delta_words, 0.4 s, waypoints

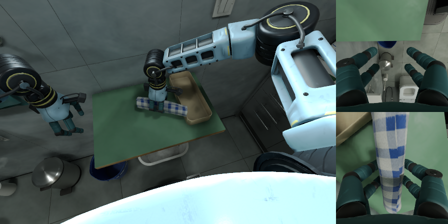R -36 516 345, 0 100 0, -21 0 -98, 33, tips 18 -24 130, 19 25 131, -19 24 131, -19 -24 131. L -318 436 220, 0 100 0, 27 0 -96, 52, tips 19 34 131, 19 -34 131, -19 -34 131, -19 34 131. Base. Camera 1459, 0 86 52, 100 0 0

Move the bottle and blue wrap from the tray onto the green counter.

R left 40 down 20 near 40 ccw 19 close 15t500516495i500475491m500476491r500523491 L down 1 tipaway 0 close 1t500500500i500499500m500499500r500500500 B500500500
